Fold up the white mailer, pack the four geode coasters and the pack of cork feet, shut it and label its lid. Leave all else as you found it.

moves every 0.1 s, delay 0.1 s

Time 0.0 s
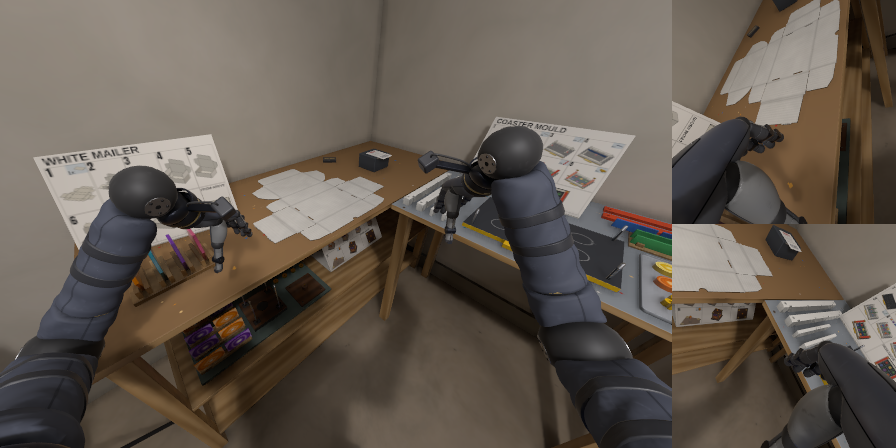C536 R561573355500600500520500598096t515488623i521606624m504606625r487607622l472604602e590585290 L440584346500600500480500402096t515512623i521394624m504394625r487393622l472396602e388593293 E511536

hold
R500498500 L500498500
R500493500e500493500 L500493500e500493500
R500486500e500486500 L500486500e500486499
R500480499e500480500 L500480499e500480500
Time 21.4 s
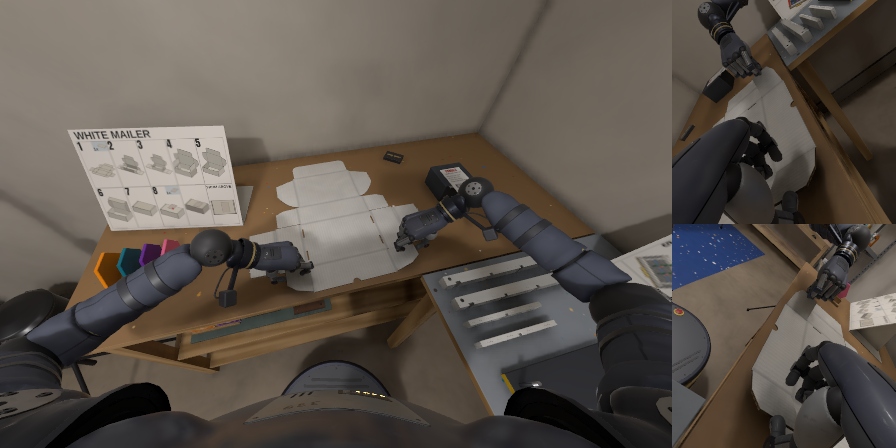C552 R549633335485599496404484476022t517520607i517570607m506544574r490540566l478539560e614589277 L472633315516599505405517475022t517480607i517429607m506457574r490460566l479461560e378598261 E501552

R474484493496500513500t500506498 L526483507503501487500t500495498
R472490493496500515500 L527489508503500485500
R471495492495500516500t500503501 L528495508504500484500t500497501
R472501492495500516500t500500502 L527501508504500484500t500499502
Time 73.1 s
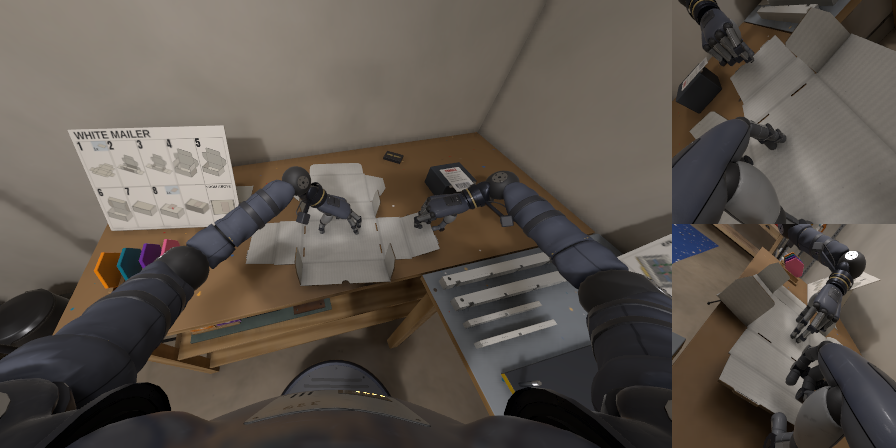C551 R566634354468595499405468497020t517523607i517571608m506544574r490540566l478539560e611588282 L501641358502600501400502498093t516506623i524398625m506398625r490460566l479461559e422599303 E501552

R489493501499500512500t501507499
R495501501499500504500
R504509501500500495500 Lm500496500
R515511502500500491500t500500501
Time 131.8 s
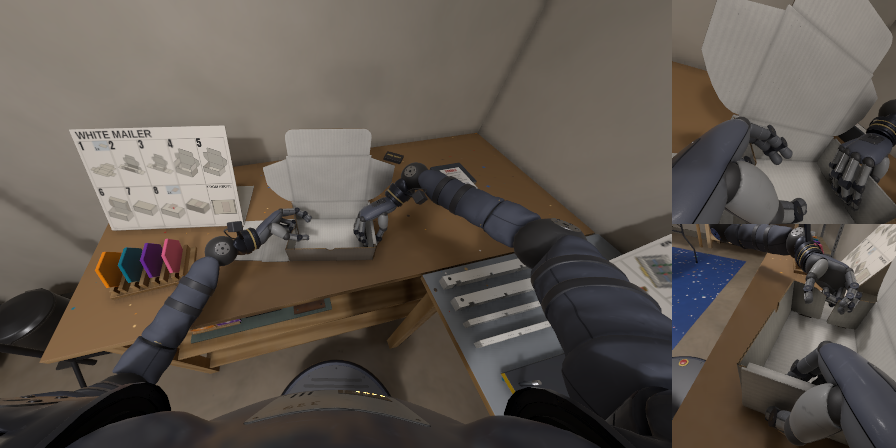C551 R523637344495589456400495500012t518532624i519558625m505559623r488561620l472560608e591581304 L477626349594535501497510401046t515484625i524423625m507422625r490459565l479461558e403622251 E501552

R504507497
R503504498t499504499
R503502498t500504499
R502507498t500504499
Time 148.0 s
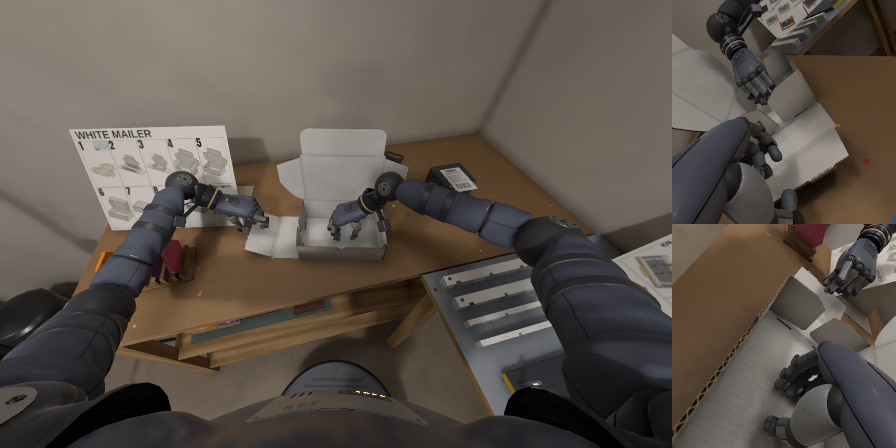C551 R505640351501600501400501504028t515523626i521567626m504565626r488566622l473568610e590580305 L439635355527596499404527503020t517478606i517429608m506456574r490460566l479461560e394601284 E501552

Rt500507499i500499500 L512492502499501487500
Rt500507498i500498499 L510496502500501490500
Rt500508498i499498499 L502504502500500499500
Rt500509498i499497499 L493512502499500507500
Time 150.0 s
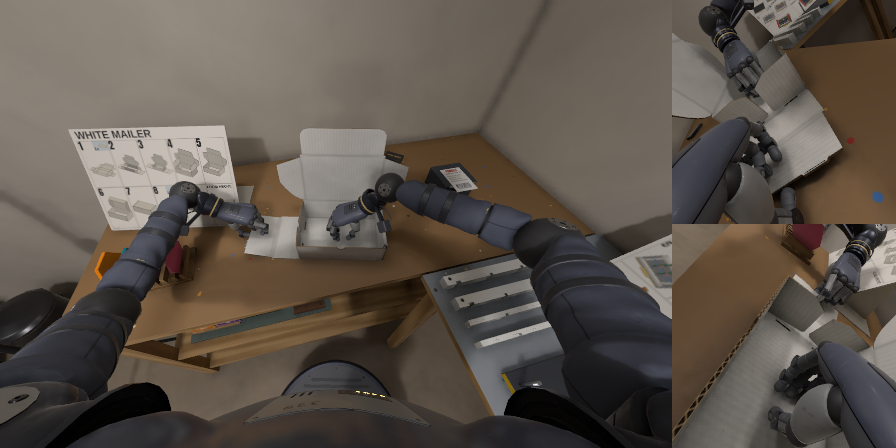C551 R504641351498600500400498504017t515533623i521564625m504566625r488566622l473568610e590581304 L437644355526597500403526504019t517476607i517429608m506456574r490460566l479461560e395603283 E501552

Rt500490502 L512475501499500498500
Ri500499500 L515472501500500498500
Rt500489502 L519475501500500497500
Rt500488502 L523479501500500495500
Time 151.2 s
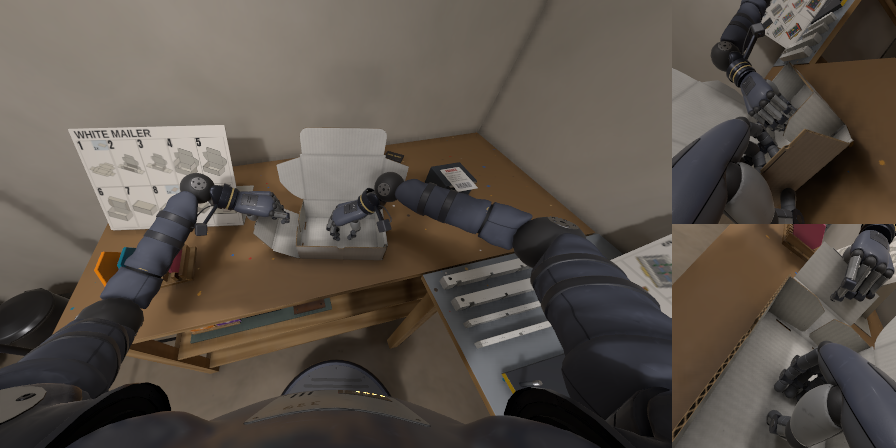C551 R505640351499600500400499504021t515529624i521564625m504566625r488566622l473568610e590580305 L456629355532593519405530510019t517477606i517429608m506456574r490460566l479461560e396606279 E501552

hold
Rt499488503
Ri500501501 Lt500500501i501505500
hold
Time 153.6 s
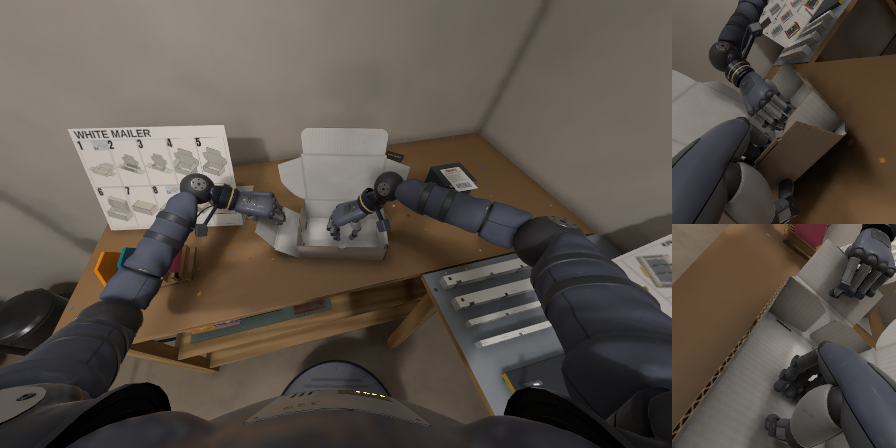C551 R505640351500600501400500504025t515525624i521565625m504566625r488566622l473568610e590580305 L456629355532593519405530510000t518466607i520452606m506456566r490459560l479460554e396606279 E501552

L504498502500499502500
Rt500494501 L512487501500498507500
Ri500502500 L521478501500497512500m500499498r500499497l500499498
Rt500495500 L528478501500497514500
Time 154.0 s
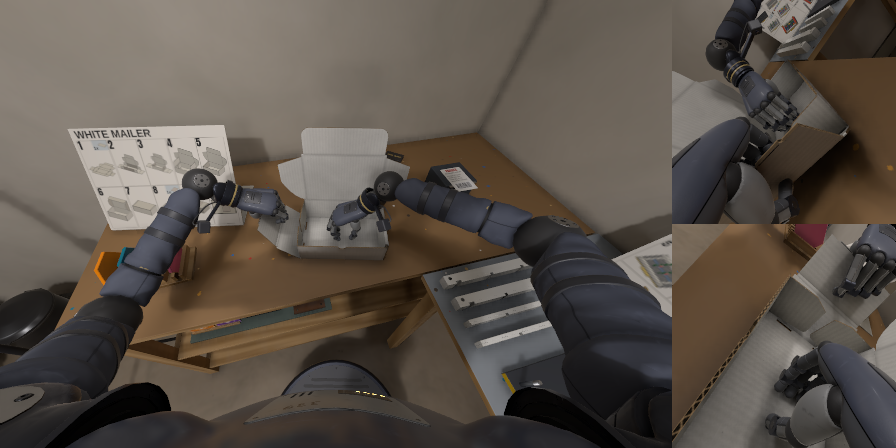C551 R505640351501600500400501504025t515525625i521565626m504566625r488566622l473568610e590580305 L459626355525595519403524509000t517466607i520452606m506456564r490458558l478459552e396605280 E501552

R504514499i500502500 L532482501500496515500
Rt500495501 L535486501501496515500
Rt500496501 L532490501501497513500
Rt500497501 L520494501
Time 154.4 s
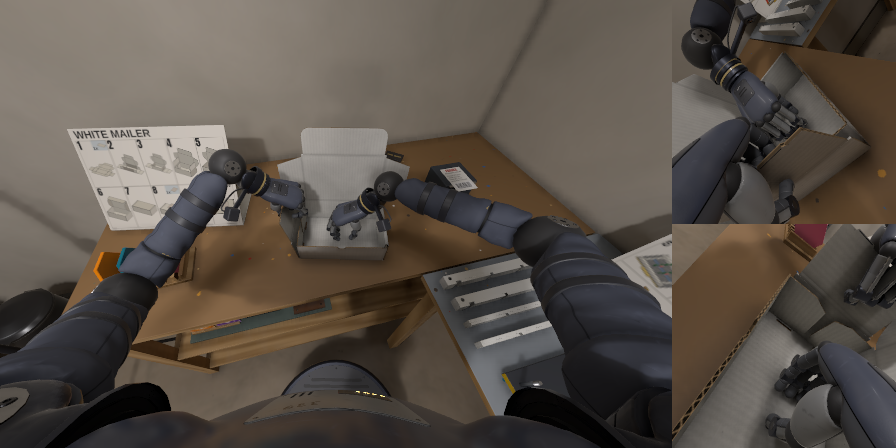C552 R505640351500600500400500504025t515525624i521565625m504566625r488566622l473568610e590580305 L471620354503598521400502504000t518467608i520453606m507455563r490456557l478458551e401601290 E501552

Rt500498501i500502501 Lt501485488
hold
R504514499t500499501
Rt500500501 L503499501t500488493i502508494
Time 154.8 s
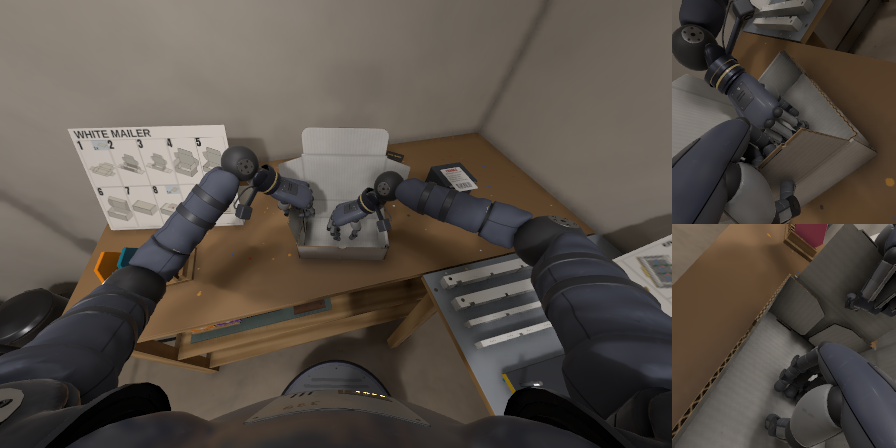C552 R505640351501600500400501504025t515525625i521565625m504566625r488566622l473568610e590580305 L474620354499598521400498504000t518467608i520454606m507455562r490456557l478458551e404600293 E501552

Rt500501501 Lt500497499i500502499r500500499
Ri500502501 Lt500501500i500499501r500500501
Rt500501500 Lt500502499i500497501r500500499
Rt500501500 Lt500503499i499496501r500500499
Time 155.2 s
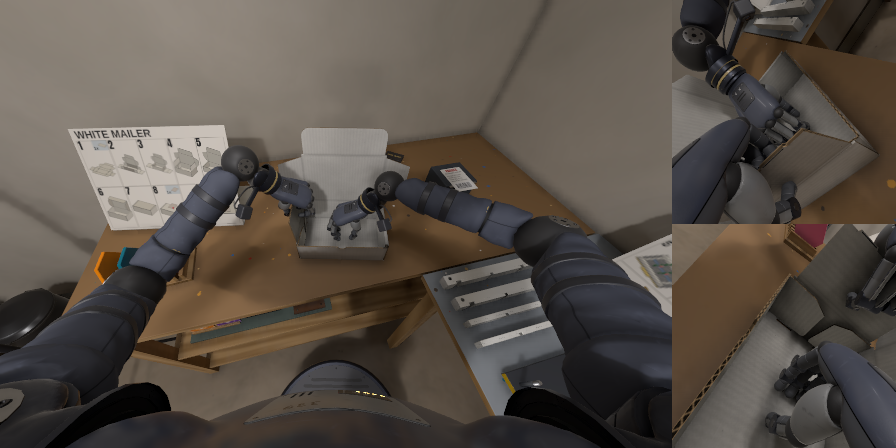C551 R505640351501600500400500504024t515527625i521566626m504566625r488566622l473568610e590580305 L474619354499598521400498504002t518471610i520453606m507455562r490456557l478458551e404600293 E501552

Lt500503498i499493501m500500501r500501500l500500501
Rt500501500 Lt499509497i498482501m500501506r500502504l500501504
Ri500501500 Lt497512495i498484500m500501505r500503508l501503504
Rt500502499 L499502502t495511496i498486500m500501507l500501504
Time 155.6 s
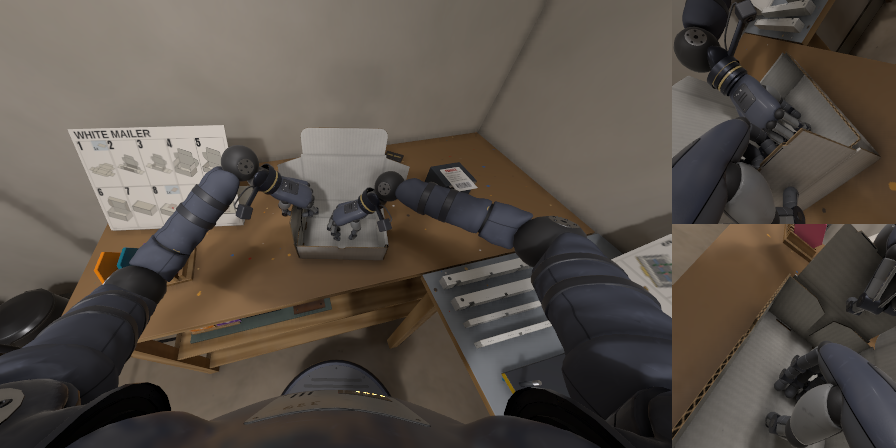C551 R505640351500600500400500504024t515527625i521566626m504566625r488566622l473568610e590580305 L474619354500598521400499503016t518478608i518440608m507456566r490458559l478459553e404600293 E501552

Lt497507497i499493500m500500506r500500502
Lm500500505r500500502l500500502
Lm500500503
Rt500503500i500499500 L502496502498500501500l501500502
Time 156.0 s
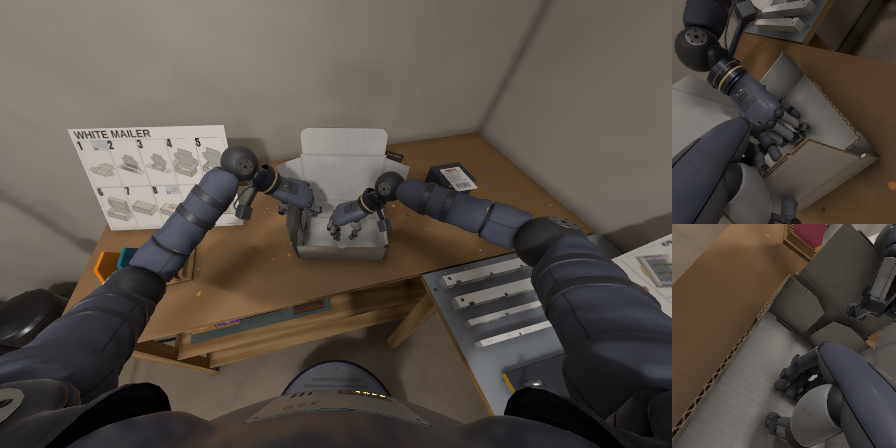C551 R505640351500600500400500504024t515527624i521566625m504566625r488566622l473568610e590580305 L474619354500598521400499503026t515484607i517430608m507457573r490459565l478460556e404600293 E501552

L507481502491500500500t501502497r500501501
Rt500504500 L511467502486500498500l500500502
L508460502486500495500t501501497
L495464501489500492500
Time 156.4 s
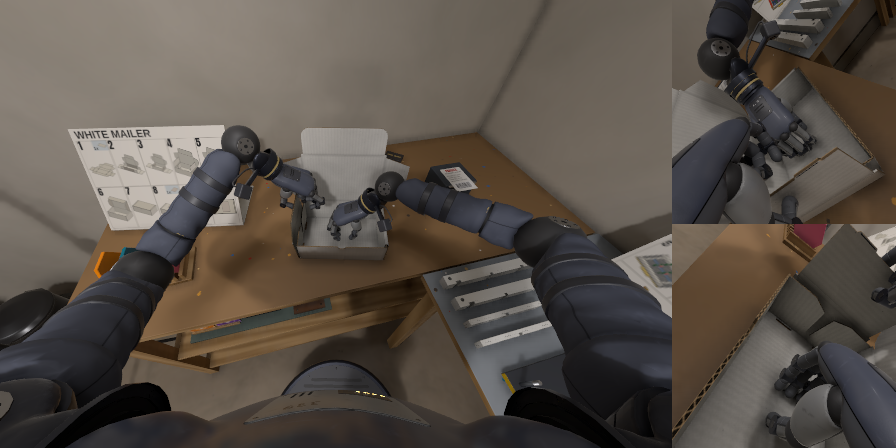C551 R505640351500600500400500504024t515527624i521567626m504566625r488566622l473568610e590580305 L477607354503600505400502503025t516483607i517430608m507457574r490460566l478460559e408594301 E501552

Rt500504500 L470481498494501489500l501501501
Ri500498500 L449498496497501487500t501499499
Ri500497500 L439509494499500487500t501497500
L438512494499500488500t501495500
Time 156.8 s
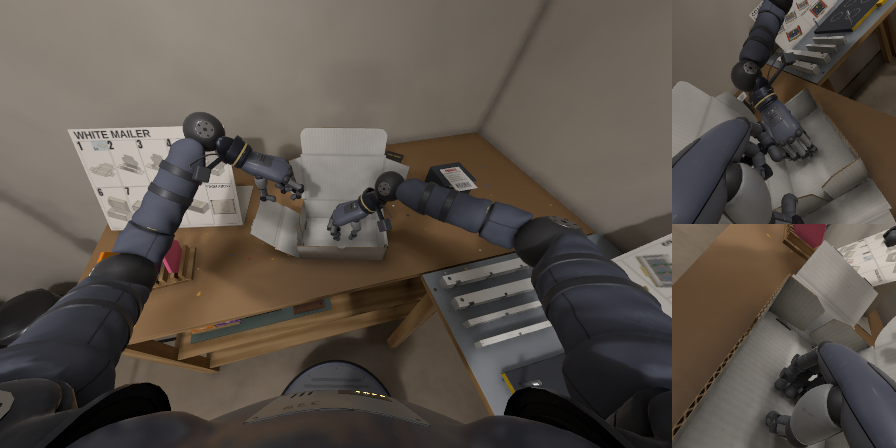C551 R505640351500600500400500504024t515527625i521567626m504566625r488566622l473568610e590580305 L460603351520598500402520504023t517481606i517430608m507457574r490460566l479461560e398595293 E501552

L439513493499500488500
Rt499505499i500497499 L439513494499500488500t500497500
L439514494499500489500
L446512495499500490500
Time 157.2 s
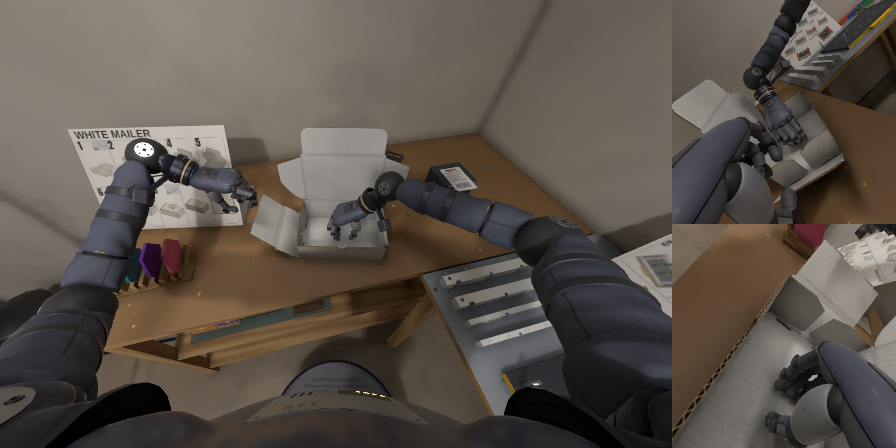C551 R505640351500600500400500504022t515528624i521565625m504566625r488566622l473568610e590580305 L434607348538593499407538503019t517477606i517430608m507457574r490460566l479461560e387597280 E501552

L469507498
hold
L501502502
hold
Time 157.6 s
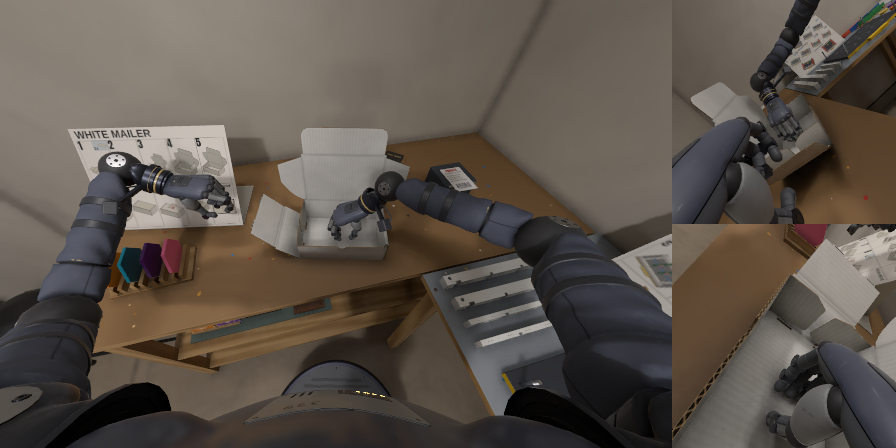C551 R505640351501600500400501504022t515528624i521565625m504566625r488566622l473568610e590580305 L426609347542591499409542503019t517477606i517430608m507457574r490460566l479461560e385596277 E501552

Rt499504499i499499500 Li500499501
Lt501503506i499495508m499500507r500500502
Lt502514515i500483516m498493527r500500518l501502508
Rt500505500i500500501 Lt502525517i501472515m498467545r498486542l500496531
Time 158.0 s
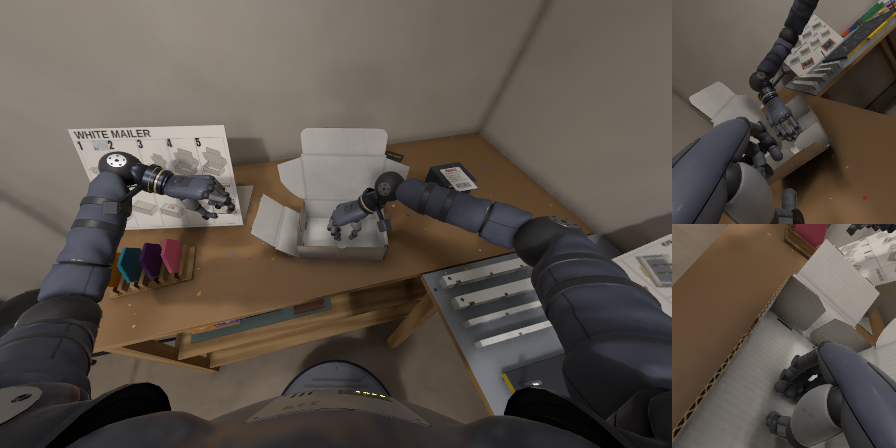C551 R505640351501600500400501504022t515528624i521564625m504566625r488566622l473568610e590580305 L426609347542591499409542503022t517479610i516425614m506457579r490461568l479462560e385596277 E501552

Lt499529510i504473507m498444541r497454551l496469546
Lt499521502i505485500m498452521r497441534l492439533
Lt497509499i503495499m501474504r500455511l494442509
Ri500501500 Lt498504499m501487500r501479500
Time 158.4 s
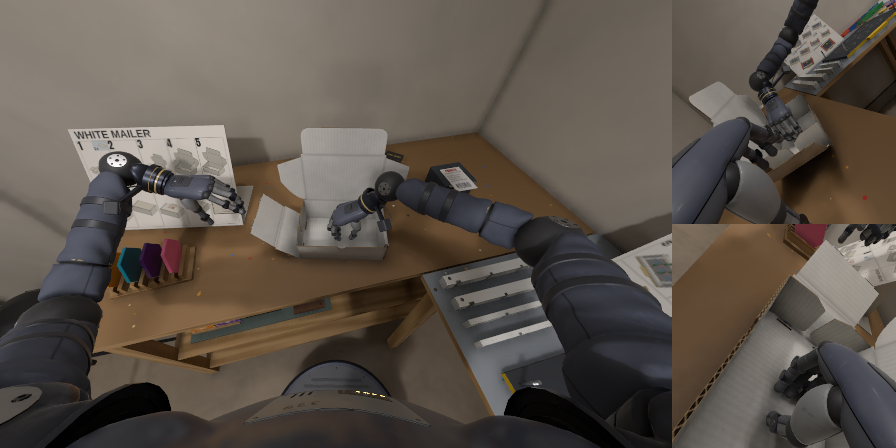C551 R505640351500600500400500504022t515528625i521564626m504566625r488566622l473568610e590580305 L426609347542591499409542503095t517510624i520396625m503403626r487411623l474417609e385596277 E501552

Rt500505499 Lm501492500r500488498l499488495
L502506503500500498500t499494501i500506501m500507500r500504499l500516505
Ri500501500 L506522503500500495500t499488501i500512501r500510499l500510505
L510536503499500492500t499487501i500514501m500511500r500511500l500505503
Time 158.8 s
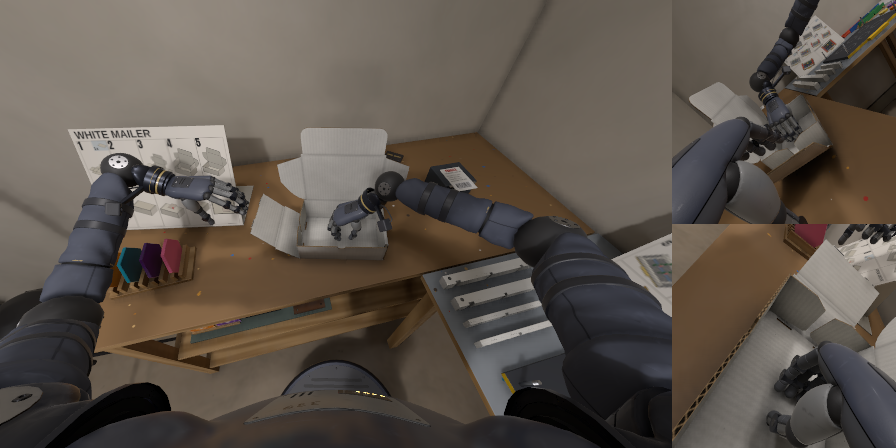C551 R505640351500600500400500504022t515529624i521565625m504566625r488566622l473568610e590580305 L427612347545589499411545503088t515505624i521402626m504403626r488404622l472409608e386598277 E501552

L514539502499500491500t500488500i500511500m500511500r500512500l500505501
L519533502500500491500t500489500i500511500m500511500r500511500l500508501
L528520501500500492500t500498500i501500500m500500499r500504500l500503501
L536509501499500493500t500489500i500505500m500502500r500503500l500502500
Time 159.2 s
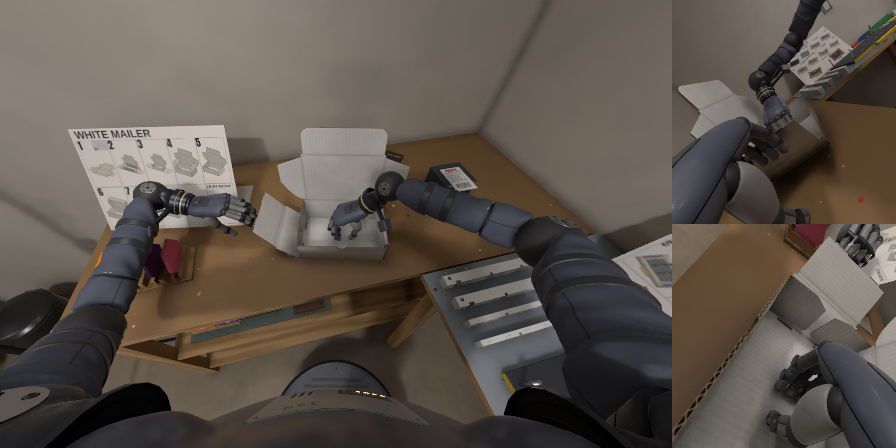C551 R505640351501600500400501504022t515529624i521565625m504566625r488566622l473568610e590580305 L435625347555583498417555503063t515492625i521415626m504415626r488416622l472415609e391604275 E501552

Ri500501501 L539498501500500494500t501477497i500511499m500506499r500502500
L539492501500500493500t502466494i499519498m500511499
Rt500504499 L538490501500500492500t500505500i500499500m500503500
L539492501499500491500i500493501
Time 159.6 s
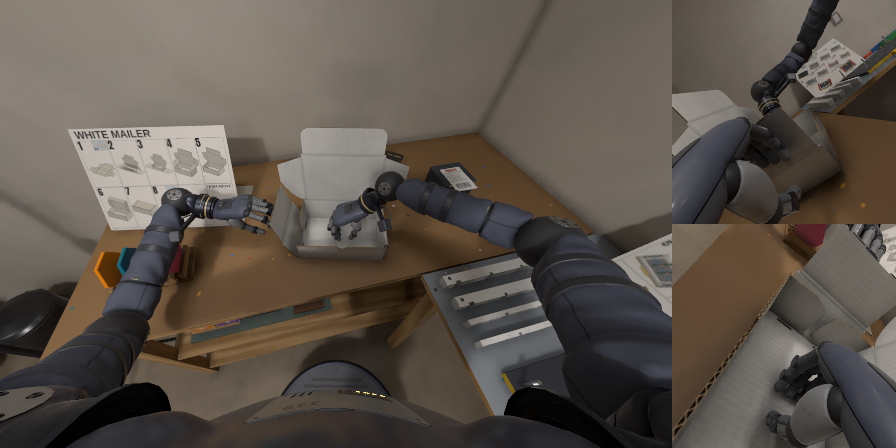C551 R505640351500600500400500504022t515528624i521564625m504566625r488566622l473568610e590580305 L451623346564577498423564503027t516467621i520428625m504422625r488418622l472416609e398610275 E501552

Ri501502500 L540496501499500491500m500496501
L539499501500500492500
Ri500503501 L534503501500500498500
L527506501500500506500
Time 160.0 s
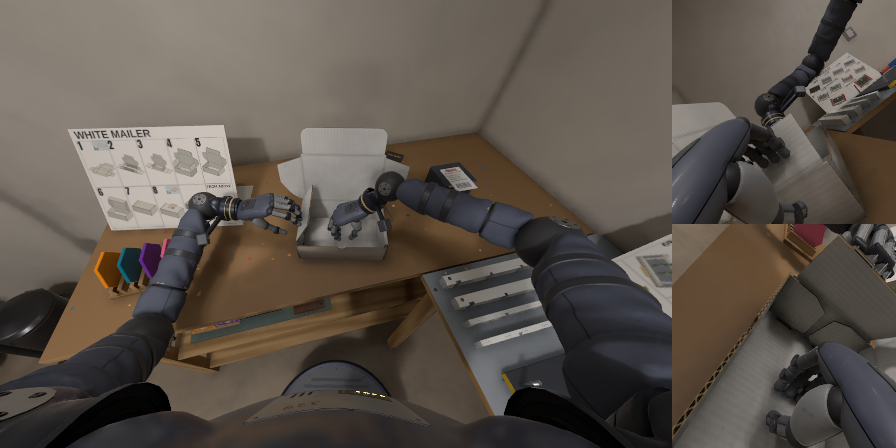C551 R505640351500600500400500504022t515528624i522565625m504566625r488566622l473568610e590580305 L468620346572569498431572503052t515487624i521421626m504419625r488418622l472416609e407616275 E501552

Rt500504500 L520508501500500516500i501497500
L514511502500500524500
L511511502500500527500
Ri500503501 L508510502500500524500
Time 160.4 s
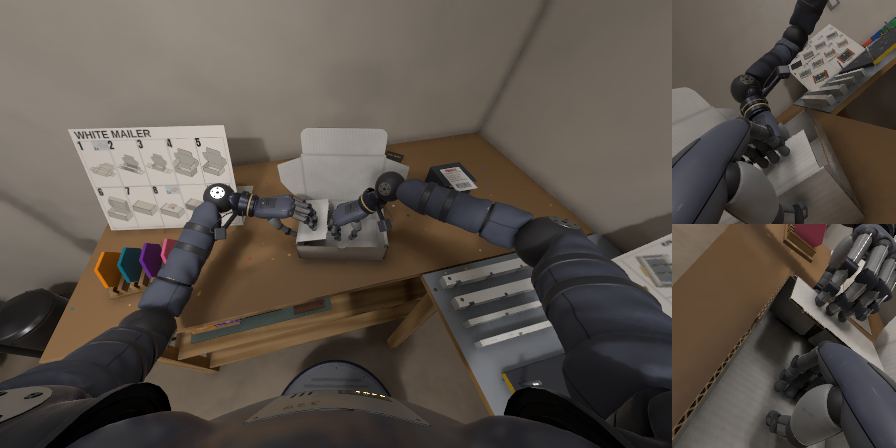C551 R505640351500600500400500504022t515528624i521565625m504566625r488566622l473568610e590580305 L476624345552586498414552503054t515487624i521418626m504419625r488418622l472416609e407614278 E501552

L504507502501500514500i499501500m501500500
Ri500503501
hold
Ri500504501 L499502502499500500500
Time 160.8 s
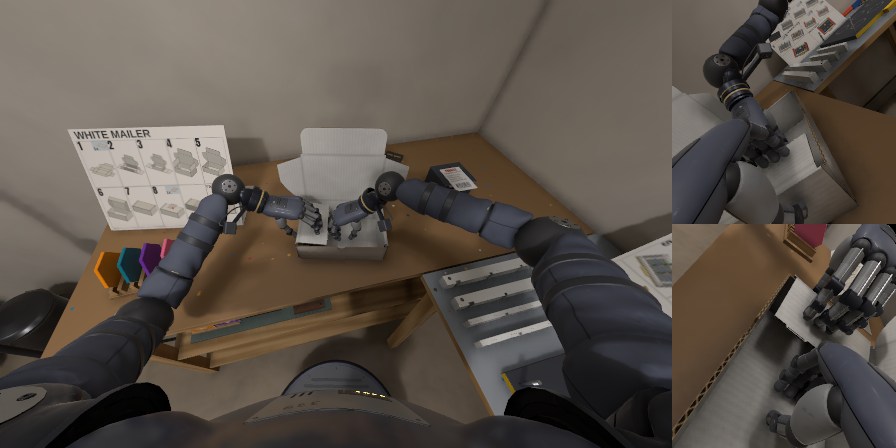C551 R505640351500600500400500504022t515529624i521565625m504566625r488566622l473568610e590580305 L477626345536593499407536504054t515487624i521419626m504418625r488418622l472416609e406611282 E501552

Lm500501500
hold
L499503502498500502500t500495500m499500500r500505500l500505500
L499507502491500506500
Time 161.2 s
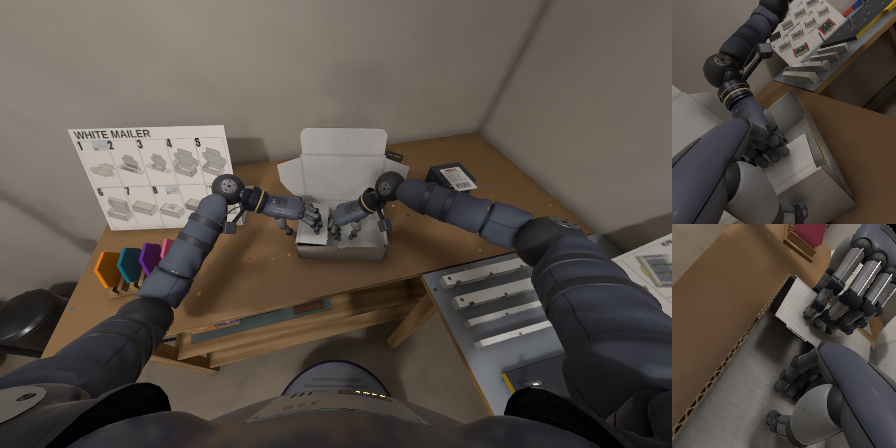C551 R505640351500600500400500504021t515529624i521565625m504566625r488566622l473568610e590580305 L476626345536593498407536503054t515487624i521419626m504418625r488418622l472416609e406611282 E501552

L500511503484500511500t500495500r500505500l500505500
L500513503479502513500t500496500r500501500l500505500
L498514503477503514500t500496500l500505500
L498514503478504513500t500494499i500504499m501502500l500499500
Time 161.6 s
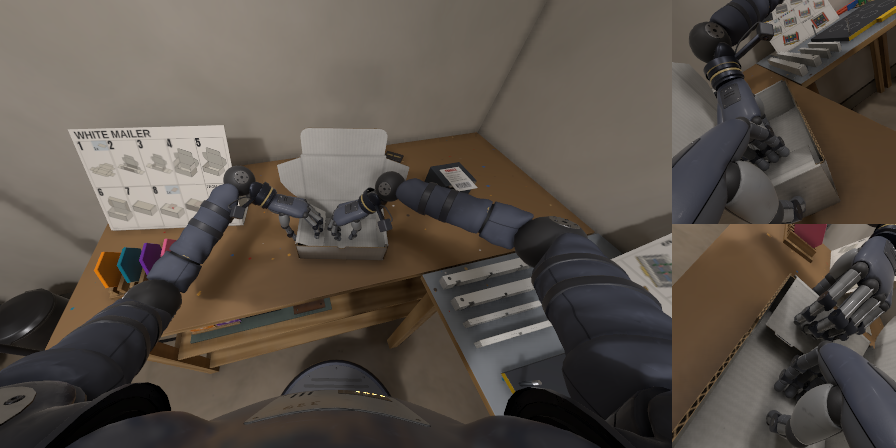C551 R505640351500600500400500504021t515529624i521565625m504566625r488566622l473568610e590580305 L476630344521595475402521498048t515481624i521419626m504417625r488421622l472424609e409607289 E501552

Rt500503499 L497513503481504511500t500495499i500505499m501503500r500501500l500498500
Ri500504500 L497511502486503508500t500495499i500505500m500503500l500499500
L497507502491502505500i500503500m500503500
Rt500503500 L498503502496501503500t500497500i500503500m500503500
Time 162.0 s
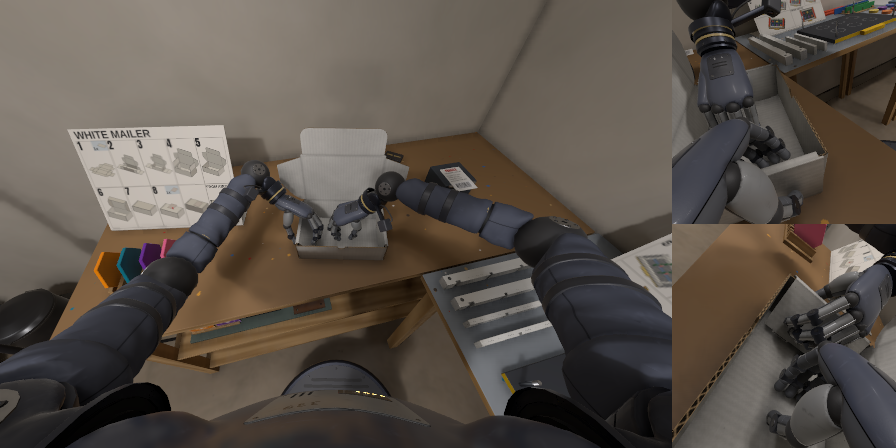C551 R505640351500600500400500504022t515529624i521565625m504566625r488566622l473568610e590580305 L474634344505587452400506500038t515475623i521424625m504420625r488421622l472422609e416602298 E501552

Rt500502500i500504501 Lt500496500i500503500m500503500
L498501502t500495500i500504500m500503500
L498501502t500494499i500504500m500504500
L498500502t500493498i500505499m500505499r500502500
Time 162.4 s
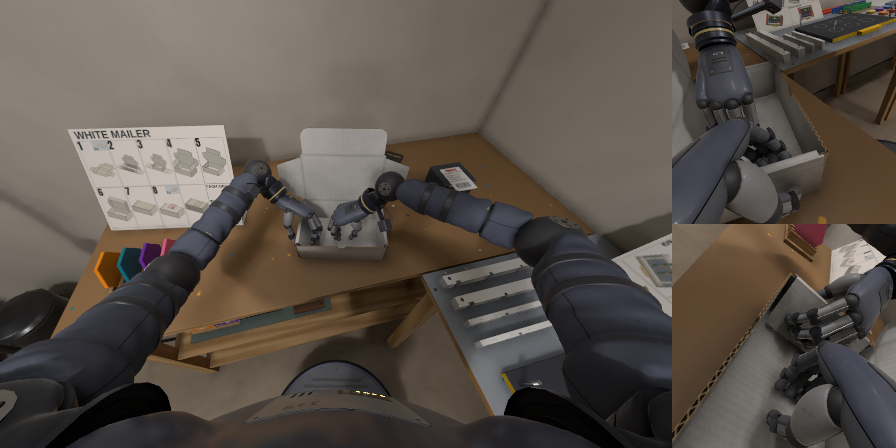C551 R505640351500600500400500504022t515529624i521566625m504566625r488566622l473568610e590580305 L474634344504587450400504501031t515471623i520428625m504423625r488421622l472422609e417601300 E501552

Rt500501501i500503502 Lt501492498i500506499m500505499
Rm500499501 Lt501492498i500506499m500505499r500502500l500501500
L499500503t501491498i500506499r500502500
Lt501490497i500506499m500504499r500502500l500501500
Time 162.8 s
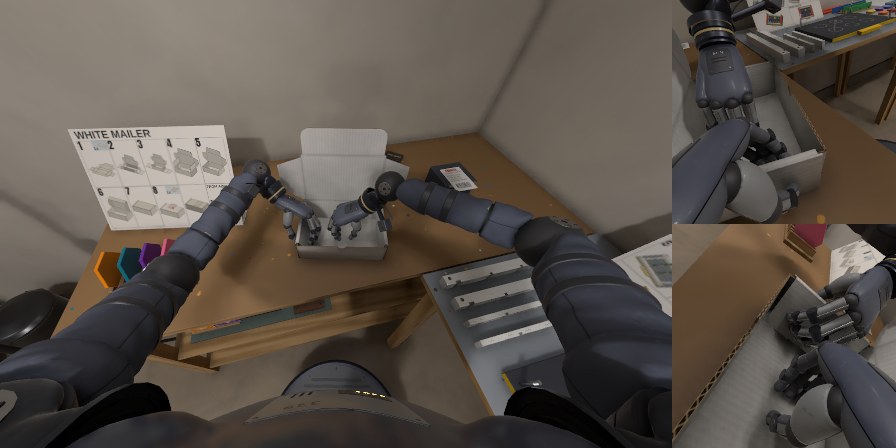C551 R505640351500600500400500504021t515529625i521564626m504565626r488566622l473568610e590580305 L473634344503587450400504500023t515467623i521431625m504428625r488423622l472423609e417601300 E501552

L499500502t501489497i500507499m500504499r500503499l500501500
Ri500505501m500500499 Lt501488496i500507498m500504499
Lt501487496i500508498m500504499r500502500l500501500
L500500502t502487496i500508498m500504500r500502500l500501500
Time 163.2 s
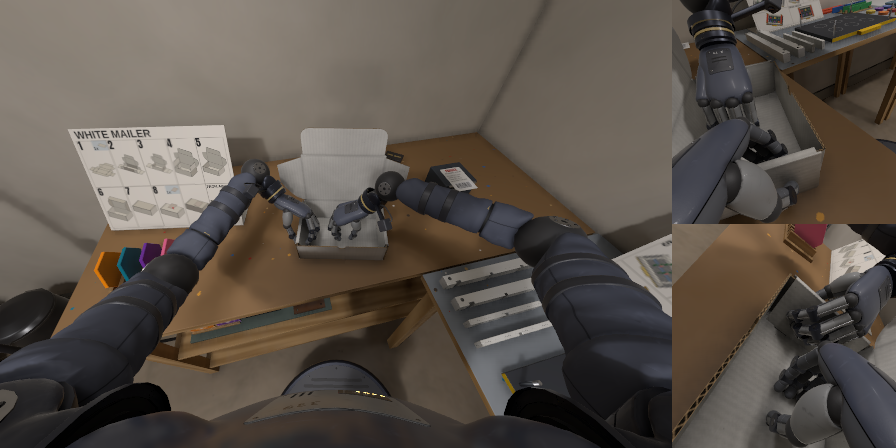C551 R505640351500600500400500504021t515529625i521564626m504565625r488566622l473568610e590580305 L473634344504587450400504500018t515465622i521434624m504431624r488426621l472424609e417601300 E501552

Lt502486495
Lt502484494i500509498m500504499r500502500l500501500
Ri500506501 L499500502t502483494i500510498m500505499r500502500l500502500
Rt500501499 Lt503481493i500511497r500502500
Lt503480492i499512496m500506498r500502500
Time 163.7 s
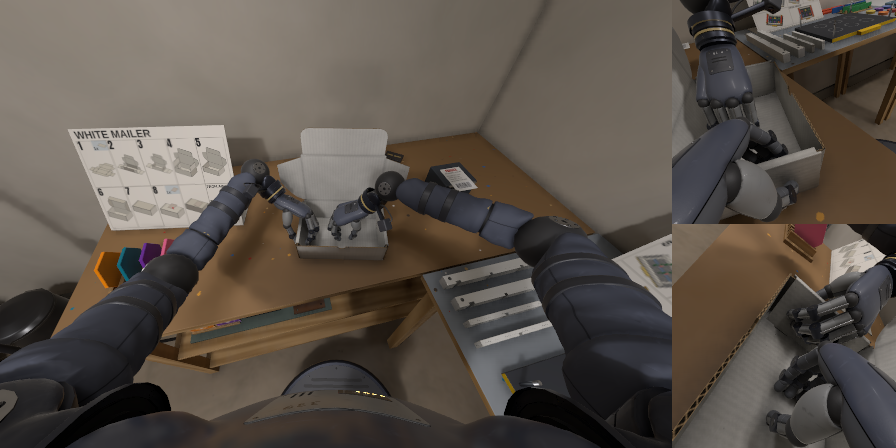C551 R505640351500600500400500504021t515529625i521565626m504565625r488566622l473568610e590580305 L473634344504587450400504500016t515464623i521435625m504432625r488429621l473426609e417601300 E501552

Lt503479492i499513496m500506498r500502500l500502500
Rt500501500i500506501 Lt503478491m500506498r500503500
Lt503477490i500513496m500506498
Lt504476489i500514495m500507498r500503500l500502500
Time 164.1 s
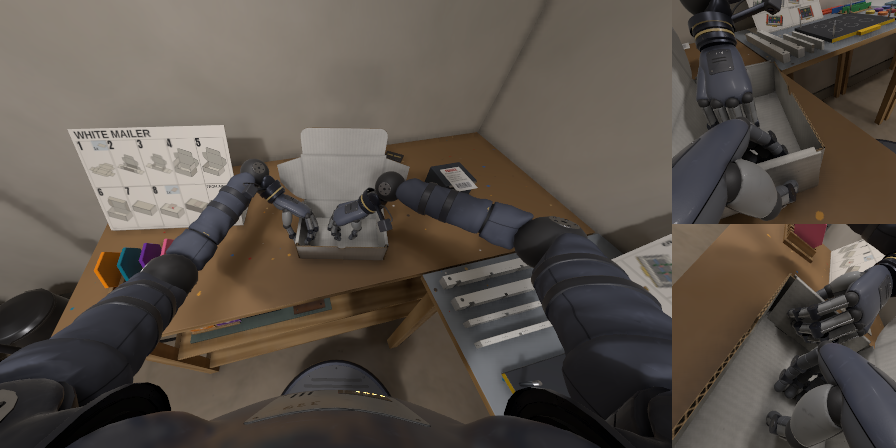C551 R505640351500600500400500504022t515528624i521565625m504565625r488566622l473568610e590580305 L472634344504587450400504500014t515463623i521436625m504433624r488431621l473428609e417601299 E501552

Ri500506501
Lt504475488i499514495r500503499
Lr500503499l500502500
Ri500506502 Lt504475489i499513496
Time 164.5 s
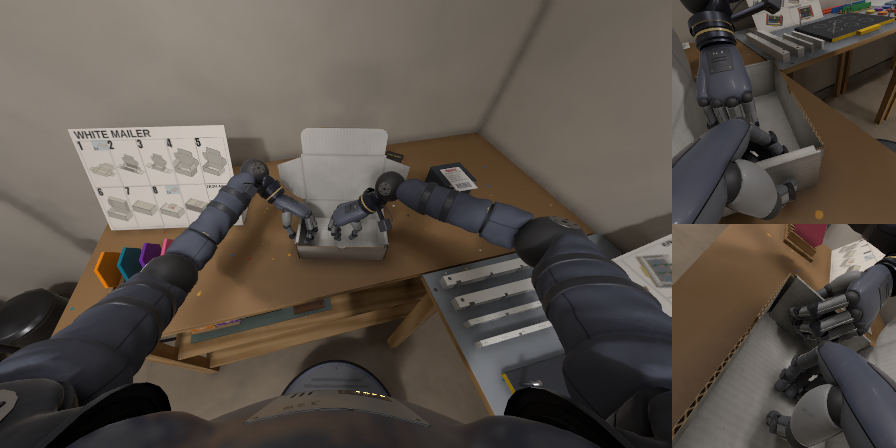C551 R505640351500600500400500504022t515528624i521565625m504565625r488566622l473568610e590580305 L472634344504587450400504500011t515462622i521438624m504436624r488434621l473430609e417601299 E501552

hold
L502500503i500513496l500502500
Ri500507502 Lt504475488m501504499r500502500
Li500514495m501505499
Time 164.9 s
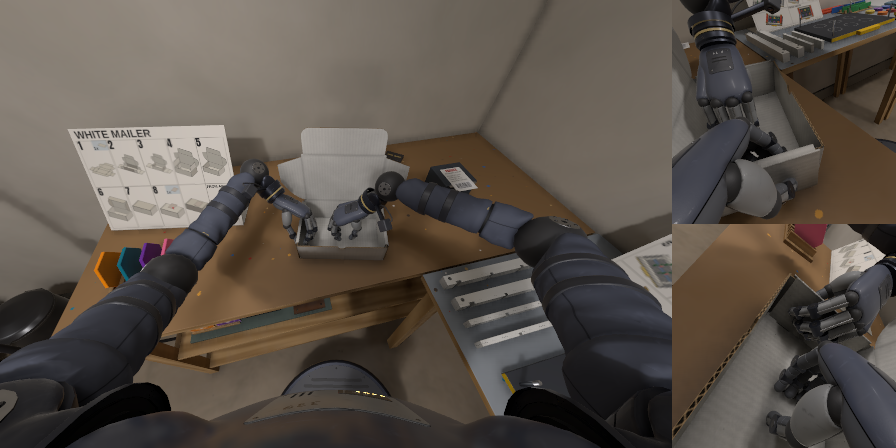C551 R505640351500600500400500504022t515528624i521564625m504565625r488566622l473568610e590580305 L472634344503587450400504500009t515461622i521439624m504437624r488435620l473432609e417601300 E501552

Rt499502501i500508502 L503501502t502487495i499507498m500502500r500501500
L503502502t500501500i499499500m499499500r500499500l500499500
L503503502t500501500i500497500m499497500r500497500l500498500
Ri500508501 Li500498500r500499500l500499500
